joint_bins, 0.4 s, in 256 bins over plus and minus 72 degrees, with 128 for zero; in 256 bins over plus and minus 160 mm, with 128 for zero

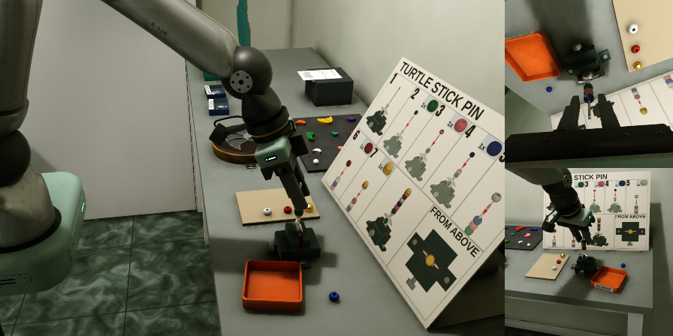R joints 21 17 1 108 0 32 0, 559 -187 993, 38 -13 -92, 34 94 0, 28. Torso joints 467. Camera 375 -838 1436, 14 85 -50, 99 -16 0

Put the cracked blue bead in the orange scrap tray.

128 128 128 128 128 128 128 30 128
